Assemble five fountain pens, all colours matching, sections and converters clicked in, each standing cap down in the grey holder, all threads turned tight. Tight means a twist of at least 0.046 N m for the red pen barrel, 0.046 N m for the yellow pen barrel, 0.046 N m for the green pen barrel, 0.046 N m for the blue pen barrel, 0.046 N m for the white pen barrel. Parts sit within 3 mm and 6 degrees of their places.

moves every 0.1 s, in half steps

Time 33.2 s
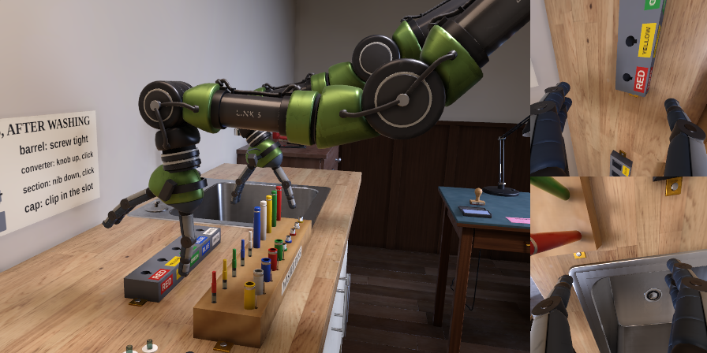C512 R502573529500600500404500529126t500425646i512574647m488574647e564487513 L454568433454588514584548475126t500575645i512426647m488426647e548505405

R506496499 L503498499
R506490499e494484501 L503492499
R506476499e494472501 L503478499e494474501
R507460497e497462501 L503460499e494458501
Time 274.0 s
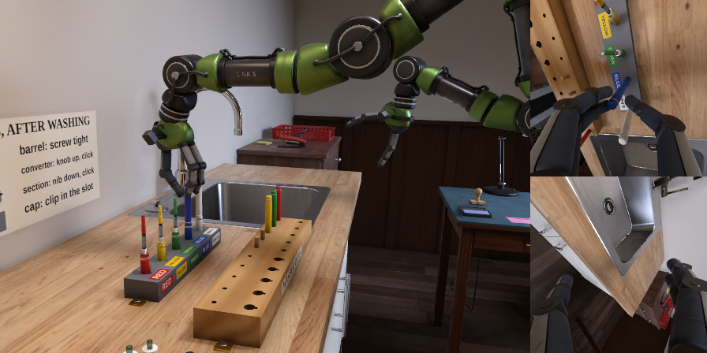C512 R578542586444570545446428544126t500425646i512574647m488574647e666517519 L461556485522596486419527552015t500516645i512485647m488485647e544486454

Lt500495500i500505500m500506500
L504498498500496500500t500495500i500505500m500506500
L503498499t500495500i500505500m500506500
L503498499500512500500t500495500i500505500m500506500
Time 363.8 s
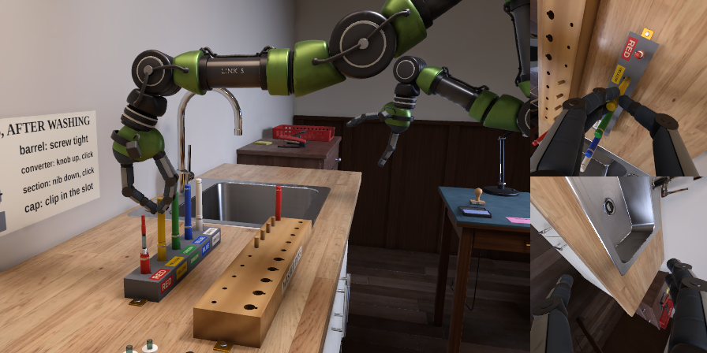C512 R578542585444570545446428544126t500425646i512574647m488574647e666517519 L453557454527596501404527495000t500508644i512493646m488489646e540486441

hold
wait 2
L503496499t500492497i500505497m500507497
L504494498500498500500t500500499i500498499m500501499
L504494498500494500500t500509501i500490500m500494500
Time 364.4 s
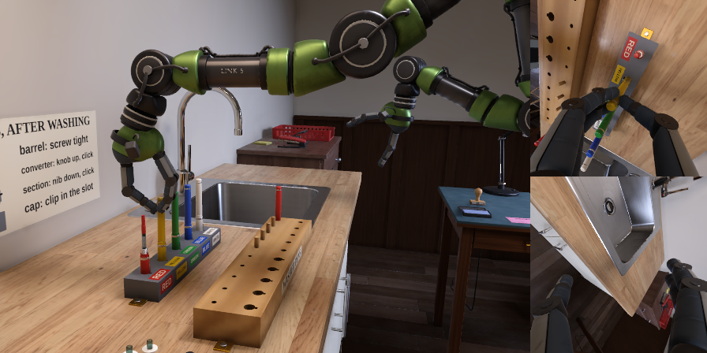C512 R578542585444570545446428544126t500425646i512574647m488574647e666517519 L453557454527596501404527495002t500509644i512492646m488488646e540486441

L504496498500484500500t500512501i500488501m500492500
L504498498500462500500t500512501i500488501m500492500
L505498496500436500500t500506501i500493501
L506498494500404500500i500498500m500498500
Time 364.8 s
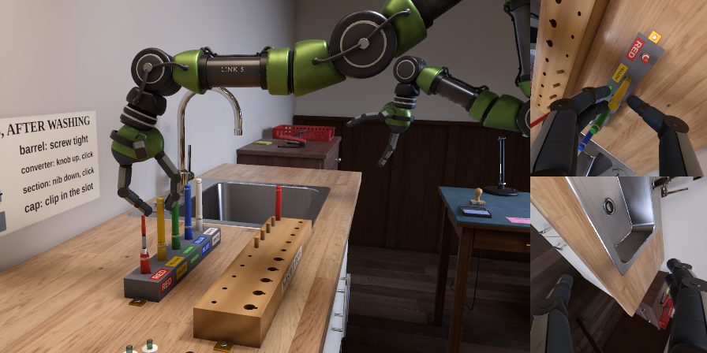C512 R578542585444570545446428544126t500425646i512574647m488574647e666517519 L454557454526596508408527473023t500521645i512480647m488480646e540486441

L507498493500378500500
L507498493498360499500
L509498494498352499500
L508498495497350501500
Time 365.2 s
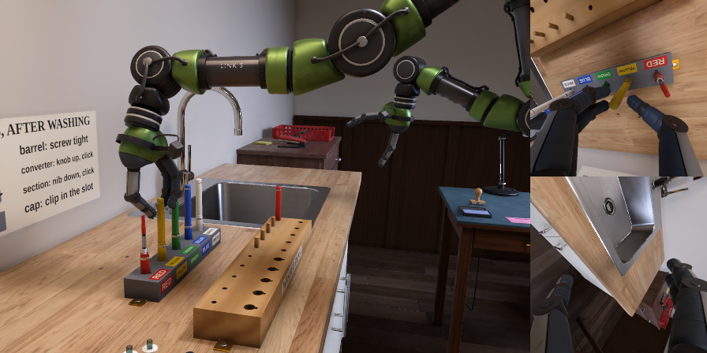C512 R578542585444570545446428544126t500425646i512574647m488574647e666517519 L454557453514596524452528417023t500520646i512480646m488480646e540485441

L509498496497350501500
L510496499499352502500
L510496499500352500500
L511498502500352500500
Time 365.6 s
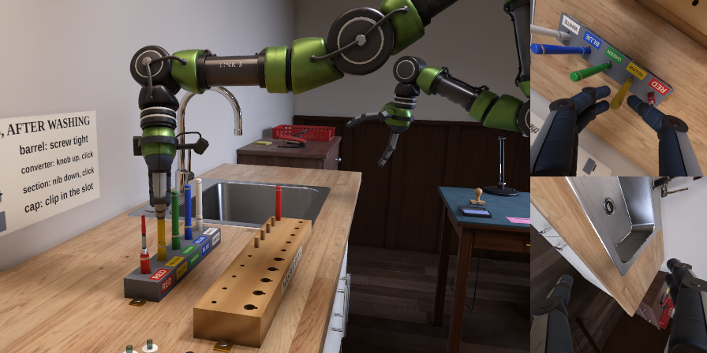C512 R578542586444570545446428544126t500425646i512574647m488574647e666517519 L455557453491596526530527409023t500520646i512480646m488480646e539485441

L511498502501350498500
L510498504499350497500
L508498505499350497500
L506496506499352497500
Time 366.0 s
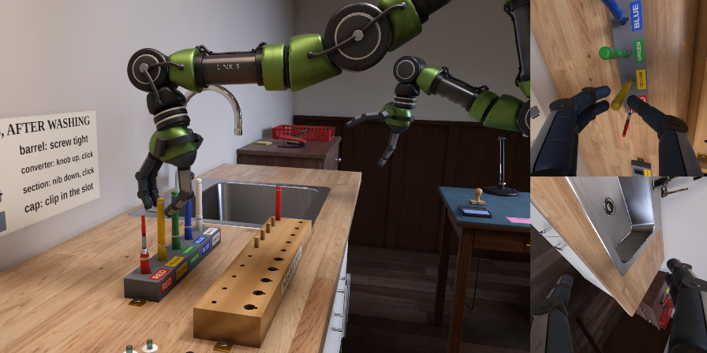C512 R578542585444570545446428544126t500425646i512574647m488574647e666517519 L455557454475596511588527462023t500520646i512480646m488480646e538483441

L506498506500352496500
L503496507501352491500
L501496506504350486500
L500496504509350482500
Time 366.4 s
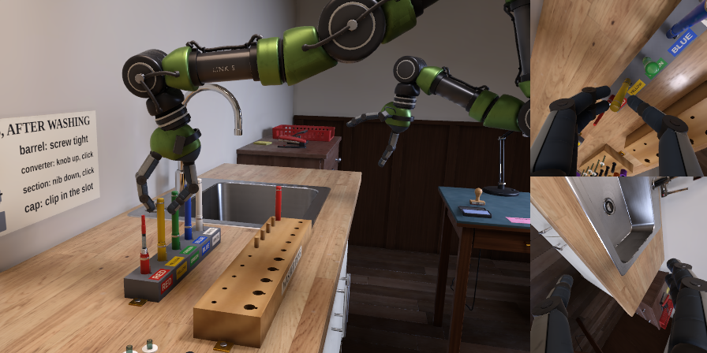C512 R578542586444570545446428544126t500425646i512574647m488574647e666517519 L455557455479597491589523541023t500520646i512480646m488480646e536479441

L499496502513350482500
L498496499515350488500
L500498500510350495500
L500498500501350498500
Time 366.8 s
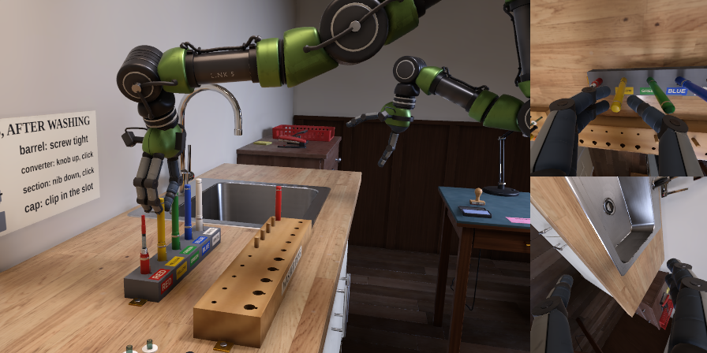C512 R578542585444570545446428544126t500425646i512574647m488574647e666517519 L454557455496599486529514595023t500520646i512480646m488480646e536480437

L501498503491354499500
L499498506487370499500
L499498506485394498500
L498498503489430498500
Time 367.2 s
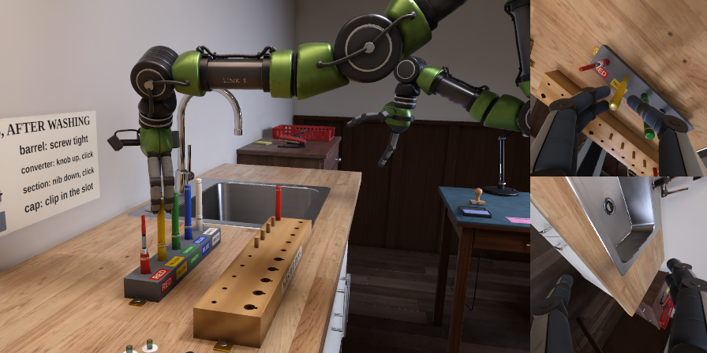C512 R578542586444570545446428544126t500425646i512574647m488574647e666517519 L454557455509598481461521589023t500520646i512480646m488480646e541487438

L499498502
hold
hold
hold
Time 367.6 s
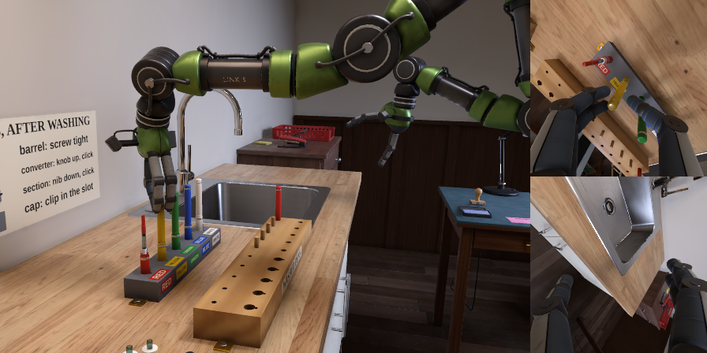C512 R578542585444570545446428544126t500425646i512574647m488574647e666517519 L454557455511597480452523585023t500520646i512480646m488480646e541487439

hold
Lt500495500i500505500m500504500
L503498499500498500500
Lt500495500m500504500
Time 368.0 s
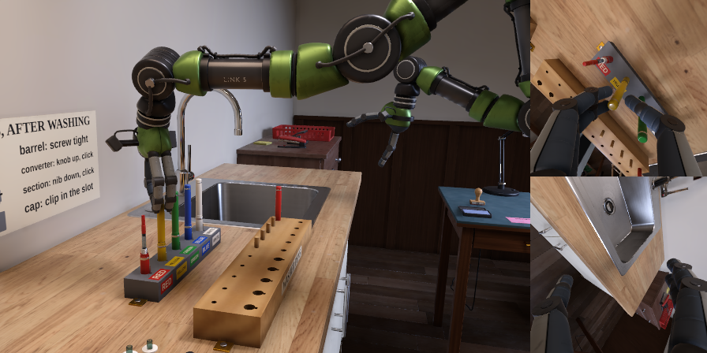C512 R578542586444570545446428544126t500425646i512574647m488574647e666517519 L454557455511597480452523585016t500517646i512484646m488483646e541487439

L503498499500496500500t500495500i500505500m500504500
Lt500495500i500505500m500504500
L503498499500502500500t500495500m500504500
L504498500503528502500t500495500i500505500m500504500
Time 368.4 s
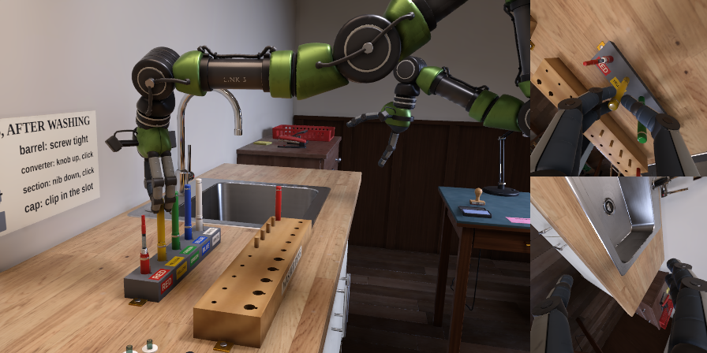C512 R578542585444570545446428544126t500425646i512574647m488574647e666517519 L454557455512597480451523584007t500512646i512489647m488487646e541488439

L507498500510558504500t500494500i500505500m500504500
L508498498514592500500t500500499i500502500m500499500
L507498497519614493500t500494497i500504498m500504498
L508498498510632492500t500488494i500508496m500509496
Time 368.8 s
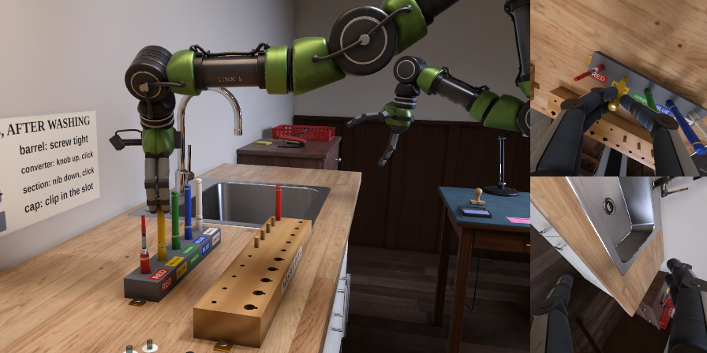C512 R578542585444570545446428544126t500425646i512574647m488574647e666517519 L455557455503599484499516599003t500510645i512491647m488488646e539485438

L509500501498642499500t500484492i500511495m500513495
L512500503482648503500
L514500504463648503500m500513495
L514500504453648499500
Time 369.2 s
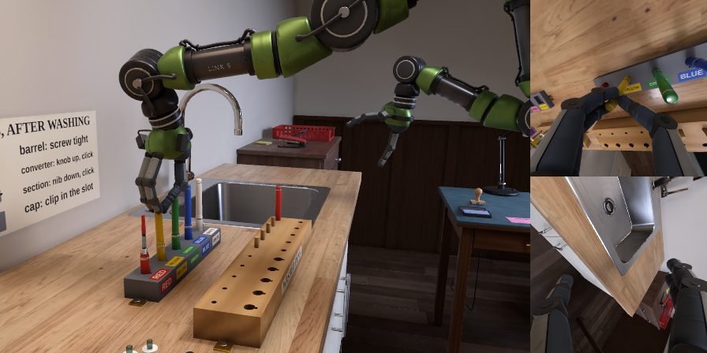C512 R578542585444570545446428544126t500425646i512574647m488574647e666517519 L455557455486596476570526566000t500507644i512492646m488488646e533475441

L513500501447648495500i500510495
L510498499449648492500t500489495i500509496m500514494
L509498496454646490500t500488495m500513495
L510498492462642493500
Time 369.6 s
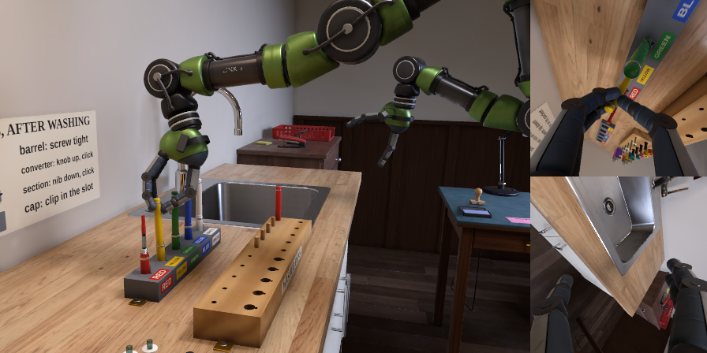C512 R578542586444570545446428544126t500425646i512574647m488574647e666517519 L455557455466590472594531484000t500506644i512494644m488486648e538480450

L508498486472638499500
L507498485481638505500t500488494i500506498m500515493
L503498483489644507500
L500498481494652506500
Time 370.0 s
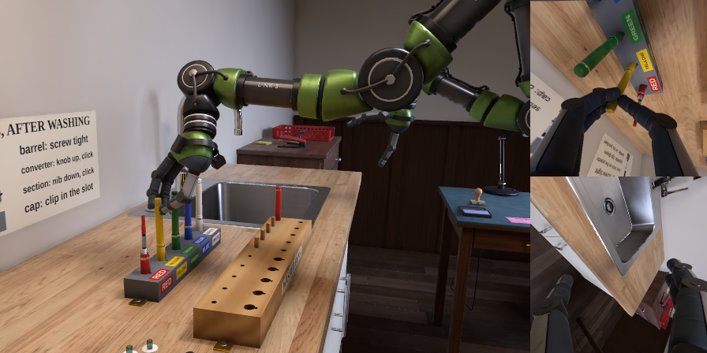C512 R578542586444570545446428544126t500425646i512574647m488574647e666517519 L456557454452588498554528420000t500506644i512494644m488485648e554499446

L496498483497656505500
L492498486497658505500
L490498489499660506500m500518492
L491498492500658504500i500511496m500516493
